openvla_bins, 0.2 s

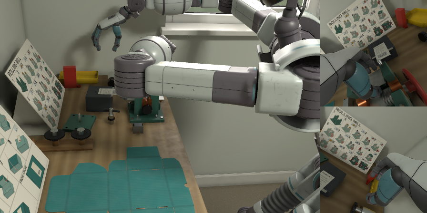R -255 -284 1645, -15 88 44, -98 -7 -19, 53, tips 21 21 153, 34 94 155, 9 95 154. L -118 -53 1520, -6 88 48, 99 -2 16, 52, tips 22 -22 153, 34 -95 155, 8 -95 154. Base. Camera 758, 5 -88 -47

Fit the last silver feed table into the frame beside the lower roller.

128 128 128 128 128 128 113 128 128 128 128 128 128 128 128 128 128 128 128 128 128 128 136 128 130 128 128 126 128 128 126 128 128 128 128
